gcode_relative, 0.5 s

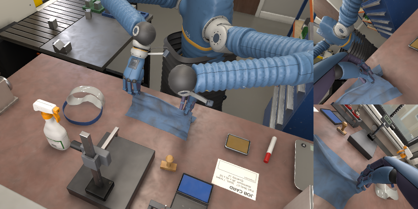R 568 413 92, -2 -2 -100, 73 68 -3, 0, tips 15 27 145, 23 41 141, 6 40 142, -11 42 138. L 418 574 93, 4 3 -100, 73 68 5, 0, tips 14 -30 144, 23 -44 142, 6 -43 142, -11 -41 138. Camera 782 1090 769, -28 -63 -73, -93 37 4

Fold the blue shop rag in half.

T1 G91 G1 X-56.0 Y-52.3 Z49.7
T2 G91 G1 X-56.2 Y-51.2 Z49.4
